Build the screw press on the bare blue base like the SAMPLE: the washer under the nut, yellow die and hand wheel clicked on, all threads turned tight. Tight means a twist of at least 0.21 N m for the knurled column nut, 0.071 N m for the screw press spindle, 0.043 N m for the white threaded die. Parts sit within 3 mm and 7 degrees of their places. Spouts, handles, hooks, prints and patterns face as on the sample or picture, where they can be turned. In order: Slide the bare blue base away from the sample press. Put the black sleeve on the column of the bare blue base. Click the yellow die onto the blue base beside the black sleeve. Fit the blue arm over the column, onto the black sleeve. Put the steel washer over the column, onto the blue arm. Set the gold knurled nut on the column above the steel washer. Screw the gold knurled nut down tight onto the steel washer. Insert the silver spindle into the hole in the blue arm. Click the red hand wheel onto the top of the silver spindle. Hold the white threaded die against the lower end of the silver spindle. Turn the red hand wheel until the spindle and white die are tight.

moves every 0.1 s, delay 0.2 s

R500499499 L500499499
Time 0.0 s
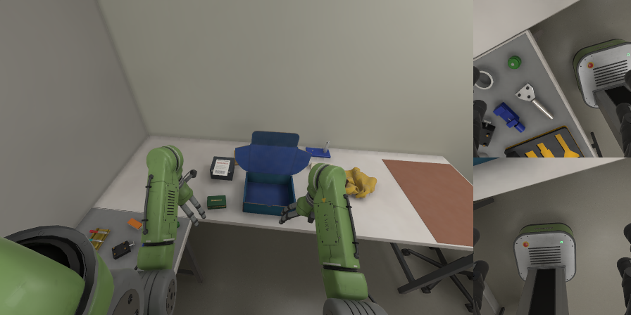C543 R560662332499600503594502467126t518426647i518574647m482574647r482426647e555618256 L453656343502600503583500444126t518574647i518426647m482426647r482574647e456621269 E517542

hold
L498500499500502501500
L495501500501504503500
L491503501501506506500
L487503502502509508500
L483503503502512510500
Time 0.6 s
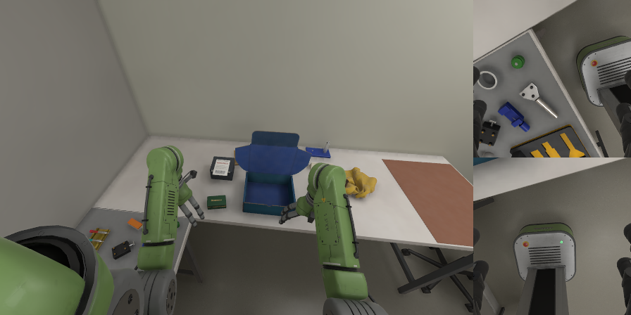C543 R560662332499600503594502467126t518426647i518574647m482574647r482426647e555618256 L450656343498600503579504439126t518574647i518426647m482426647r482574647e456621269 E517542

L479504504501515512500
L476503506501517515500
L474501508501520517500
L471499509499522519500
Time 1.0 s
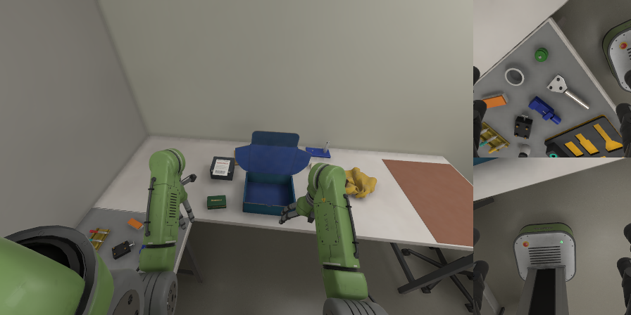C543 R560662332499600503594502467126t518426647i518574647m482574647r482426647e555618256 L441658345482598507563517424126t518574647i518426647m482426647r482574647e457623268 E517542

Re500499501 L469497511498524522500e501510500
L468494513497527525500
L468489515495529527500
L470484517493530529500
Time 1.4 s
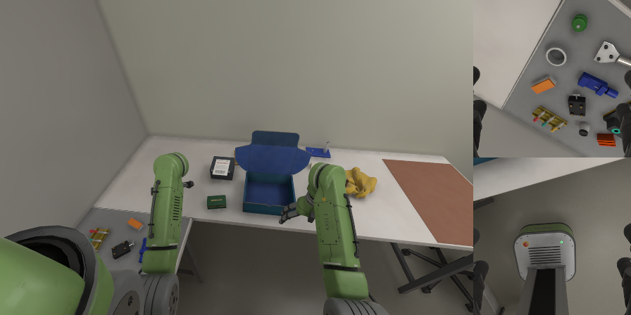C543 R560661332499600503594502467126t518426647i518574647m482574647r482426647e555617256 L427656351456588516524529407126t518574647i518426647m482426647r482574647e457626268 E517542

L472480519491530532500
L475476521489531535500
L480471524487532538500
L488467525484532541500
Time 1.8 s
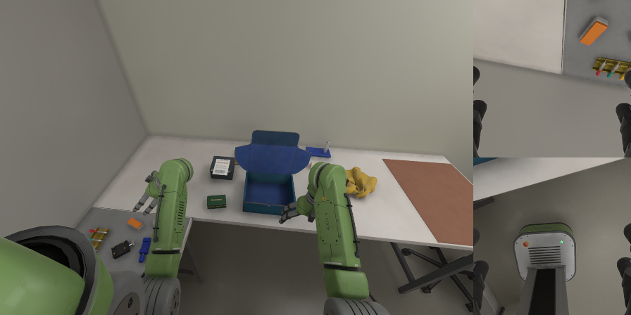C543 R560661332499600503594502467126t518426647i518574647m482574647r482426647e555617256 L414647360431565531470513405126t518574647i518426647m482426647r482574647e457628267 E517542

L496462527483531545500
L504459528482529547500
L513456528482527549500
L523454528484524550500
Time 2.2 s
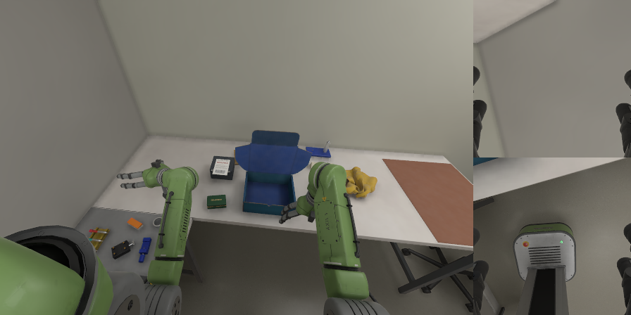C543 R560661332499600503594502467126t518426647i518574647m482574647r482426647e555617256 L411631373420528553440460431126t518574647i518426647m482426647r482574647e458630264 E517542

L532452527488522551500
L540449525492520549500
L546446522497519546500
L550443518502518543500
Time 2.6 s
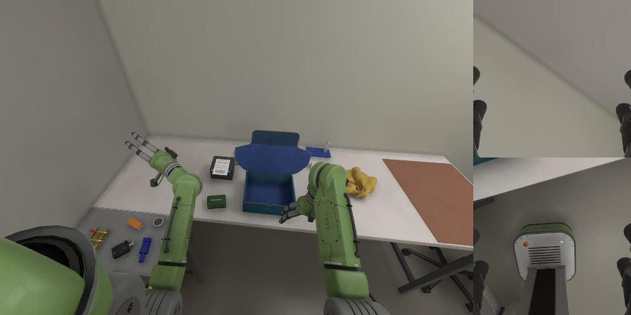C543 R560661332499600503594502467126t518426647i518574647m482574647r482426647e555617256 L424609385436487576471413460126t518574647i518426647m482426647r482574647e458631262 E517542

L553443513506518539500
L555444508508519534500
L555447503509520531500
L553453499508520529500
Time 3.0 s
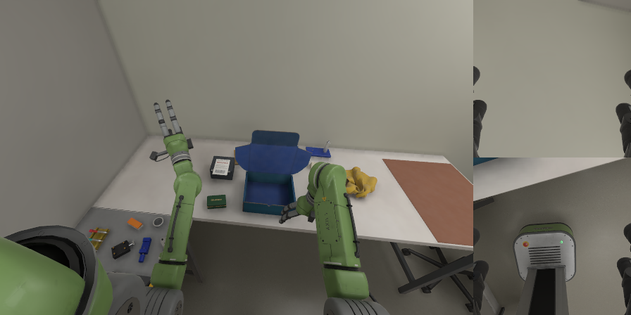C543 R560661332499600503594502467126t518426647i518574647m482574647r482426647e555617256 L447585393474455586513410457126t518574647i518426647m482426647r482574647e458634265 E517542

L552462497505519528500
L549471494503518528500e498504520
L545481492501516528500e497494515
L540489490499515528500e497493515
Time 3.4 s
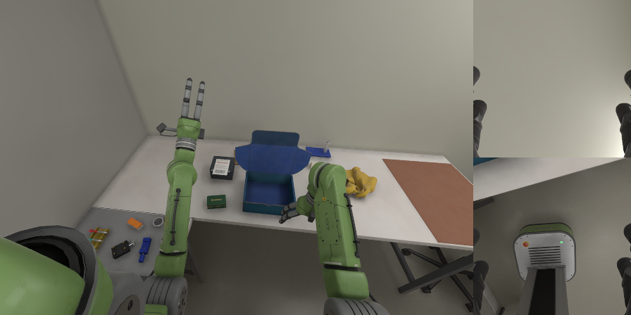C543 R560662332499600503594502467126t518426647i518574647m482574647r482426647e555617255 L470570392518448584535424445126t518574647i518426647m482426647r482574647e458640272 E517542

L533500492496512527500e497496516
L526507494494509527500e497494516
L518514496492506527500e496492514
L509518496490504526500e496492514
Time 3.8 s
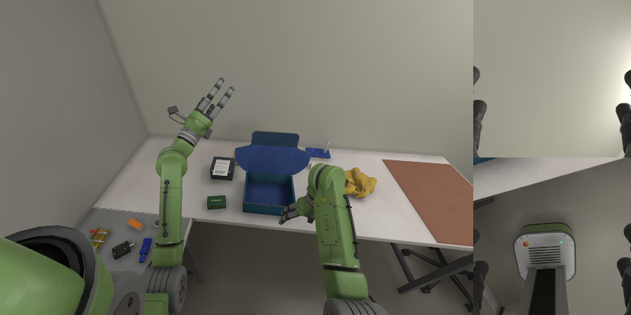C543 R560662332499600503594502467126t518426647i518574647m482574647r482426647e555617256 L486570390550466580553439441126t518574647i518426647m482426647r482574647e457638278 E517542

L501521497489502525500e496493513
L494522497489499524500e496492512
L488522497489497522500e496492511
L482522497489496521500e496493511
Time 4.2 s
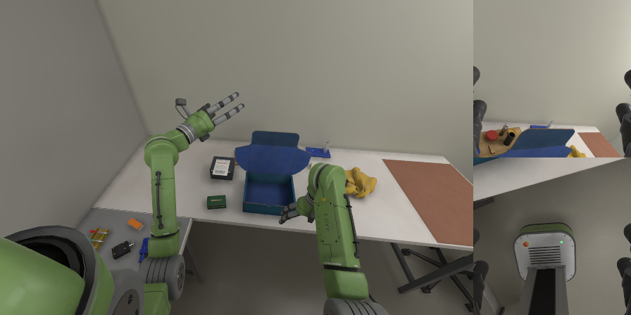C543 R560662332499600503594502467126t518426647i518574647m482574647r482426647e555617255 L488580389558498581572454448126t518574647i518426647m482426647r482574647e455635283 E517542

L477521497489494520500e496493511
L474519496489493519500e496493511
Re500499501 L471516495490492517500e497494511
L470513494491492516500e497493509
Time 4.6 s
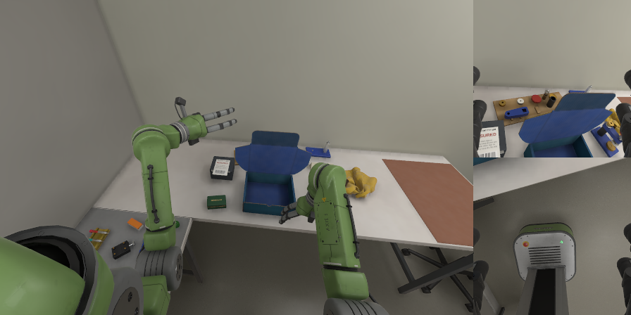C543 R560662332499600503594502467126t518426647i518574647m482574647r482426647e555617256 L478590388547527584587469461126t518574647i518426647m482426647r482574647e454632287 E517542

L470510493491491514500e497493508
L471508493492491513500e498495508
L472507493493492512500e498495507
L474505492494492510500
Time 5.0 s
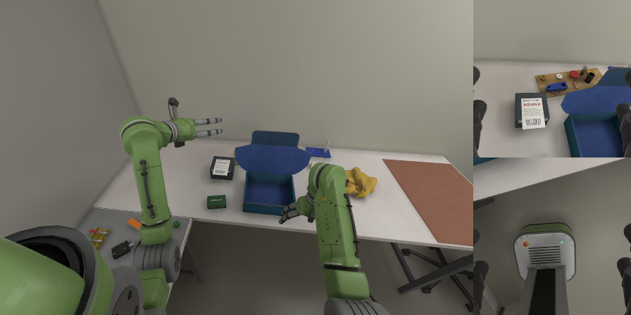C543 R560661332499600503594502467126t518426647i518574647m482574647r482426647e555616256 L464595386529546584596484475126t518574647i518426647m482426647r482574647e452629290 E517542

L477503492495493508500
L480502493495494507500
L484501494496494506500
L488500494498495505500
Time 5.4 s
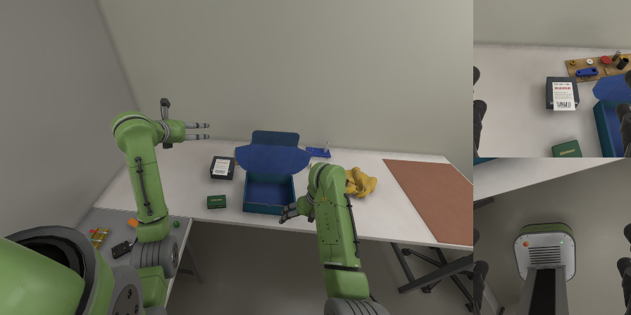C543 R560662332499600503594502467126t518426647i518574647m482574647r482426647e555616256 L454598383514555582599495486126t518574647i518426647m482426647r482574647e451627290 E517542

L492500495498497503500
L495499497
hold
hold
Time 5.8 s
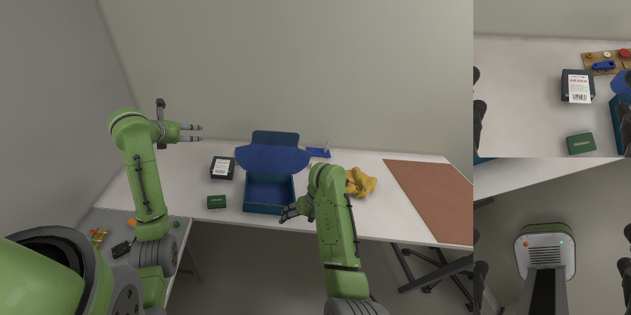C543 R560662332499600503594502467126t518426647i518574647m482574647r482426647e555616256 L449598382508558581600500491126t518574647i518426647m482426647r482574647e451626290 E517542

hold
hold
L501499498
L501498497
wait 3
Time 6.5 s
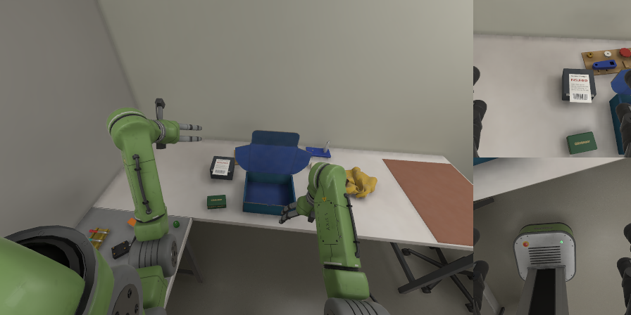C543 R560662332499600503594502467126t518426647i518574647m482574647r482426647e555616256 L449598381508558581600500491126t518574647i518426647m482426647r482574647e451626290 E517542

R501500499
R504501499501501499500
R509502499501503497500
R516503500502504494500 L501499498
R523504501503506491500
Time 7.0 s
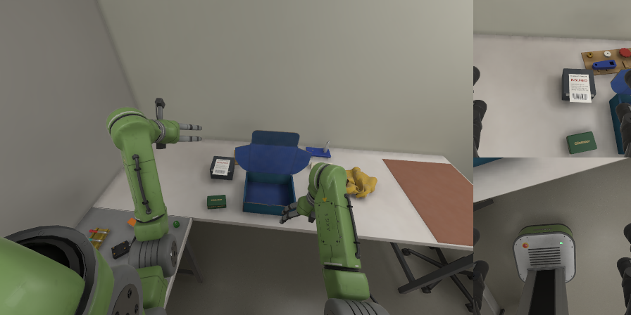C543 R562662332501600503594501465126t518426647i518574647m482574647r482426647e555617255 L449598381508558581600500491126t518574647i518426647m482426647r482574647e451626290 E517542

R529505501504508489500
R535505501505509487500
R540504501506510484500
R545502500508512482500e501507492
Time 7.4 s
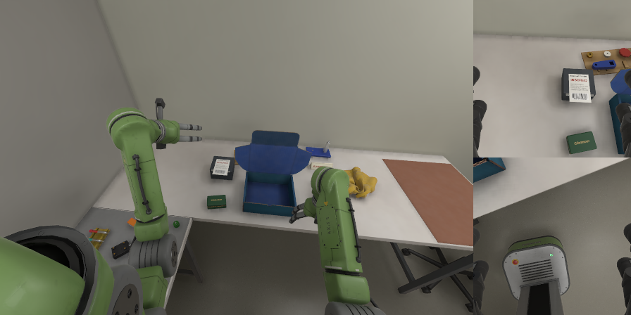C543 R574664334516598508588489455126t518426647i518574647m482574647r482426647e556620254 L449598381508558581600500491126t518574647i518426647m482426647r482574647e451626290 E517542

R550499500510513480500e501507490
R553494500512513478500
R555490498514512477500
R555484498516511475500e500511486
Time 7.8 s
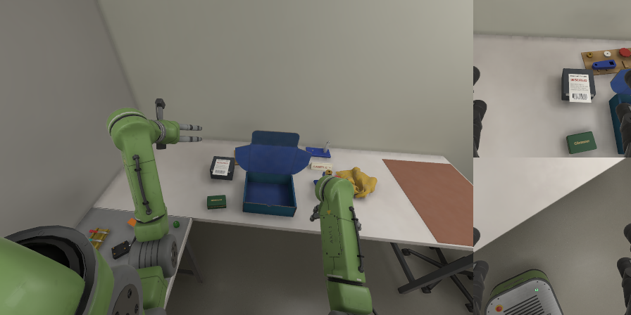C543 R596664335545588515573474437126t518426647i518574647m482574647r482426647e556624250 L449598381508558581600499491126t518574647i518426647m482426647r482574647e451626290 E517542

R553479497518510474500
R549473497520508474500
R544469497521505474500e499513482
R537465497522501474500e498510481
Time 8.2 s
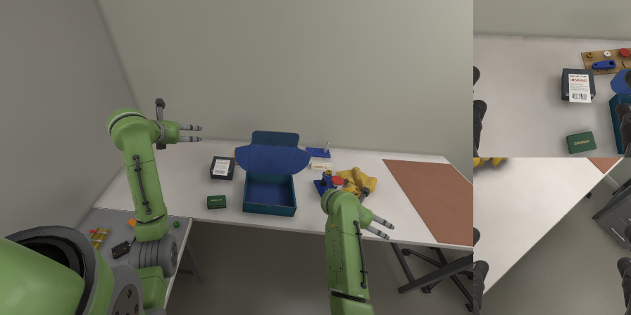C543 R619655335575561525552470420126t518426647i518574647m482574647r482426647e556629244 L449598381508558581600500491126t518574647i518426647m482426647r482574647e451626290 E517542

R528462498522497474500
R517461500522493475500
R506463502521489477500e495511477
R495466505519484480500e494508477
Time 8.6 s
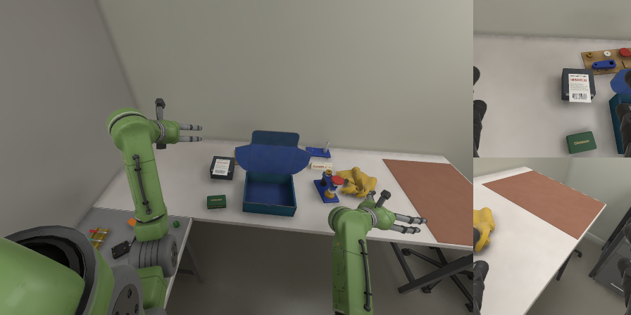C543 R632638335589521541545480413126t518426647i518574647m482574647r482426647e555634236 L449598381508558581600500491126t518574647i518426647m482426647r482574647e451626290 E517542

R482467511516479482500
R470466517514475485500e495508483
R459468522511471487500
R452478522507469490500e496506488
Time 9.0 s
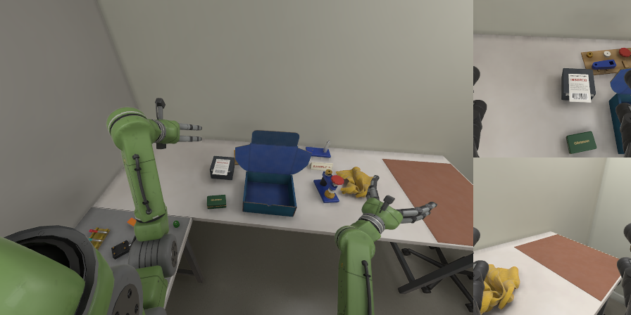C543 R625622341575486565564487424126t518426647i518574647m482574647r482426647e553637227 L449597382508558581600500491126t518574647i518426647m482426647r482574647e451626290 E517542

R447490519502469493500e496505488
R445502515496469495500
R446514509491471498500 Le499505509
R451524503487474500500
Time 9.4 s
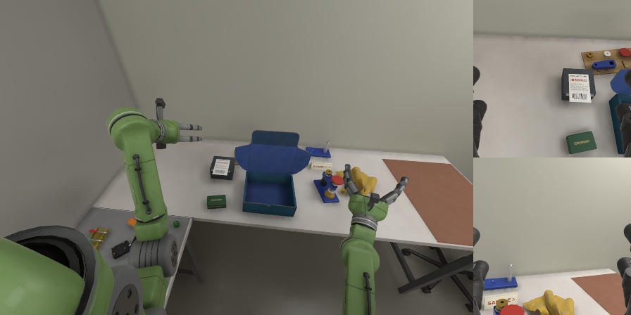C543 R603617350538478590589482458126t518426647i518574647m482574647r482426647e551639222 L449597382508558581600500491126t518574647i518426647m482426647r482574647e451626290 E517542

R500499499500500500500
hold
hold
hold
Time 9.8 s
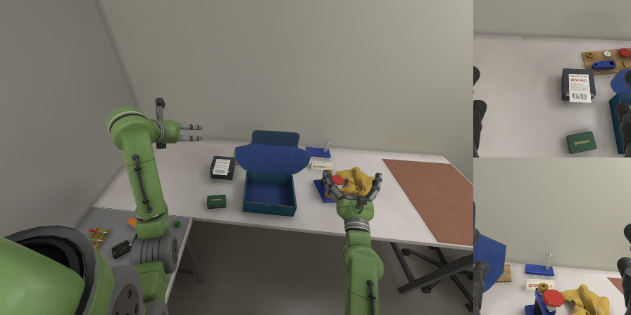C543 R597619351529481594592480468126t518426647i518574647m482574647r482426647e551637220 L450597382508558581600499491126t518574647i518426647m482426647r482574647e451627293 E517542

hold
hold
B501499500
B503496500
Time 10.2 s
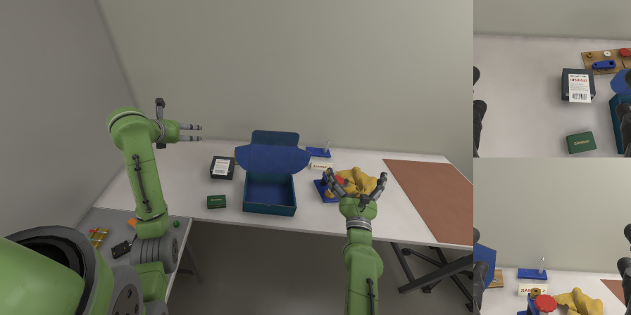C543 R597619351529481594592480468126t518426647i518574647m482574647r482426647e551637220 L449597382508558581600500491126t518574647i518426647m482426647r482574647e451627293 E517542

B506491501
B510487501
B514482502
B517478502
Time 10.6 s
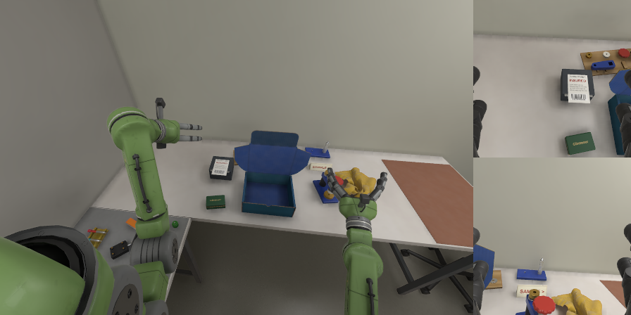C543 R597619351529481594592479468126t518426647i518574647m482574647r482426647e552638221 L450597382508558581600499491126t518574647i518426647m482426647r482574647e452627293 E517542

B519474502
B522471502
B525467503
B528463503
